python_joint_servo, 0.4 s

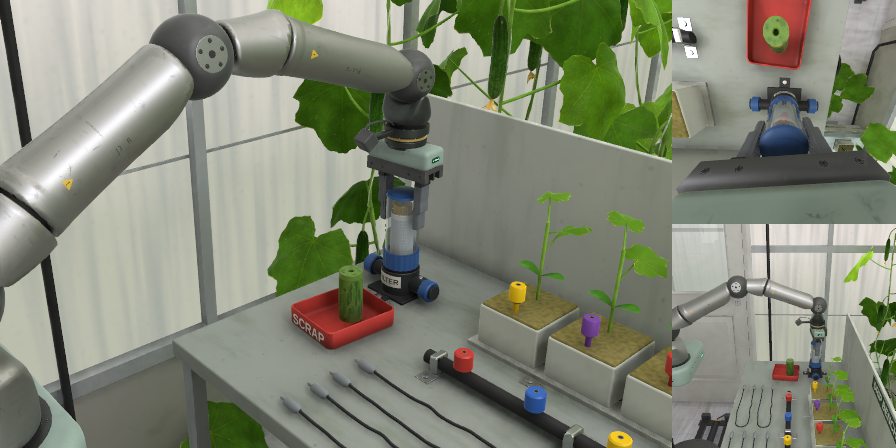R joints -10 56 -17 54 15 72 -11, 724 32 133, 0 0 -100, -13 99 0, 52. Torso joints 580. Base. Camera -135 -781 653, 60 68 -41, 75 -66 0
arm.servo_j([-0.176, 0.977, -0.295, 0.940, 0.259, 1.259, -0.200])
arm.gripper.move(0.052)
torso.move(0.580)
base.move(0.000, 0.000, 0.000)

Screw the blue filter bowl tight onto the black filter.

arm.servo_j([-0.235, 0.999, -0.441, 0.937, 0.389, 1.276, 0.596])
arm.gripper.move(0.040)
